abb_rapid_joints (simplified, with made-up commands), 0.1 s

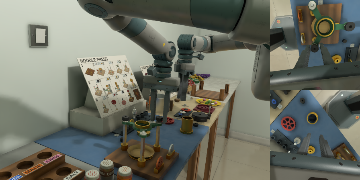R joints 79 52 -87 138 82 -91 49, 415 -222 190, -1 0 -100, -61 79 0, 32. L joints 100 17 -116 125 -96 66 -160, 429 34 155, 0 0 -100, 100 5 0, 36. Torso joints 785. Base. Camera 151 808 449, 44 -87 -22, -89 -46 5
T_ROB_R: MoveAbsJ [79.2,51.5,-87.0,138.1,81.5,-91.5,48.6], v10, fine, tool0;
T_ROB_R: g_MoveTo 31.7;
T_ROB_L: MoveAbsJ [99.8,16.9,-116.2,125.2,-95.9,65.6,-159.8], v10, fine, tool0;
T_ROB_L: g_MoveTo 36.1;
Set_torso [785.4];
Set_base [0.0,0.0,0.0];

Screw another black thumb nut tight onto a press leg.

T_ROB_R: MoveAbsJ [79.2,51.5,-87.0,138.2,81.5,-91.5,48.6], v10, fine, tool0;
T_ROB_L: MoveAbsJ [99.5,16.9,-116.0,125.6,-96.6,65.8,-153.1], v20, fine, tool0;
T_ROB_L: g_MoveTo 41.1;
Set_base [-0.1,0.1,0.0];
